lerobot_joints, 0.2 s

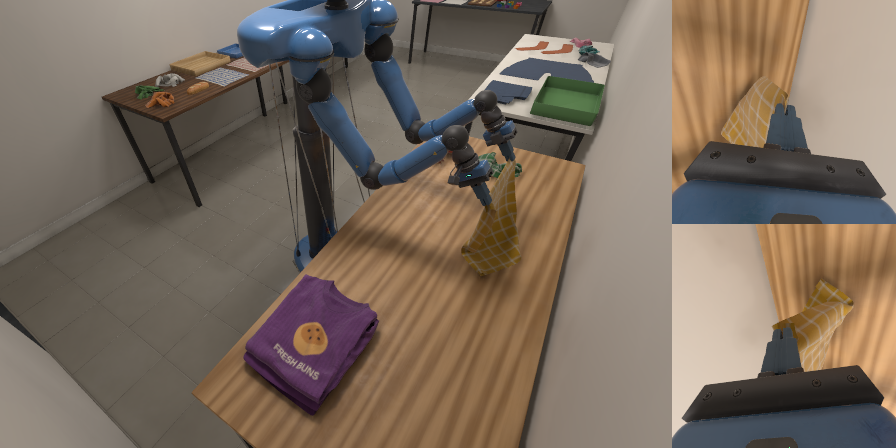R joints -8 31 105 -5 -99 -84, 676 -150 1103, 61 0 -80, -80 1 -61, 2. L joints -9 31 104 -5 -99 -84, 678 136 1103, 61 -1 -80, 79 -1 61, 3. Torso joints 707. Base. Camera 770 -1088 1798, -43 59 -68, 83 56 -4
{"right_j1.pos": -8.0, "right_j2.pos": 30.7, "right_j3.pos": 105.4, "right_j4.pos": -4.8, "right_j5.pos": -98.9, "right_j6.pos": -83.9, "right_grip.pos": 2, "left_j1.pos": -9.5, "left_j2.pos": 31.2, "left_j3.pos": 104.5, "left_j4.pos": -5.1, "left_j5.pos": -98.6, "left_j6.pos": -83.8, "left_grip.pos": 3, "t1.pos": 706.7, "forward.pos": 0.0, "left.pos": 0.0, "turn_left.pos": 0.0}

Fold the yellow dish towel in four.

{"right_j1.pos": -8.8, "right_j2.pos": 26.3, "right_j3.pos": 110.4, "right_j4.pos": -5.4, "right_j5.pos": -101.6, "right_j6.pos": -83.3, "right_grip.pos": 0, "left_j1.pos": -10.3, "left_j2.pos": 26.5, "left_j3.pos": 109.7, "left_j4.pos": -5.8, "left_j5.pos": -100.7, "left_j6.pos": -82.9, "left_grip.pos": 0, "t1.pos": 706.7, "forward.pos": 0.0, "left.pos": 0.1, "turn_left.pos": 0.0}
